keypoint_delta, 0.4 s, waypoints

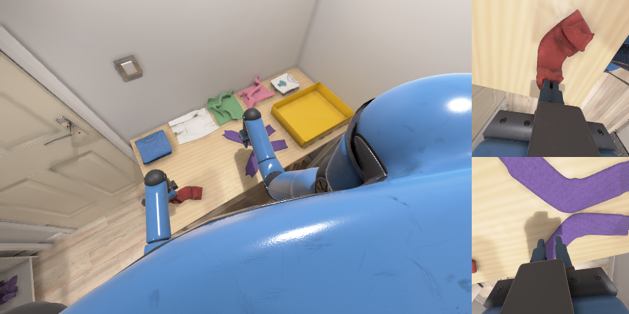R 67 829 492, 0 100 0, 90 0 43, 22. L -304 856 219, -3 100 -2, 59 0 -80, 4. Base. Camera 940, 0 89 45, 100 0 0

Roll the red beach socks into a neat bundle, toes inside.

R500500500 L522496518480497484479497493
